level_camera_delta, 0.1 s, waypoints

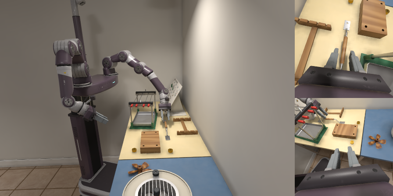R -266 413 922, 72 64 27, 35 0 -94, 26. L 109 561 1219, -1 78 -63, -100 0 1, 36. Base. Camera 631, -2 30 95, 100 5 0

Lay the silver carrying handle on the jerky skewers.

R499500501500500500500 L500525478 B500500500
